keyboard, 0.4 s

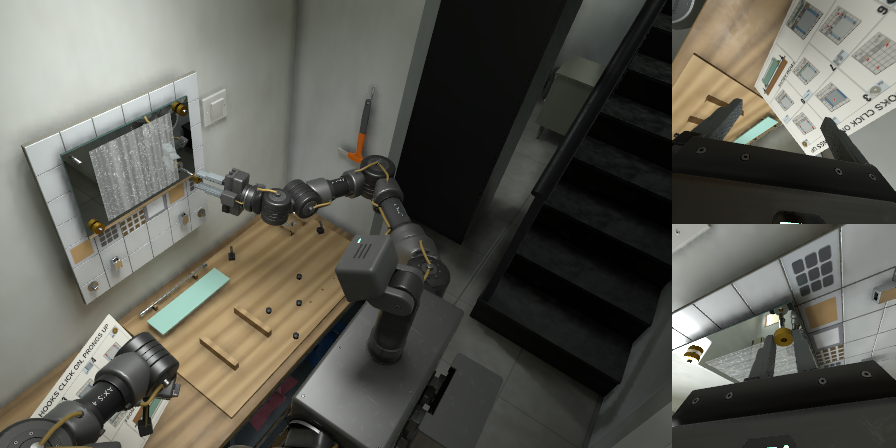R -248 856 987, -95 -5 31, -10 98 -14, 24. L -297 1048 509, -28 91 32, -96 -28 -4, 110. Base. Camera 1315, 8 70 71, 99 -12 0

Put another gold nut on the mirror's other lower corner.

R> a8 w6 x9
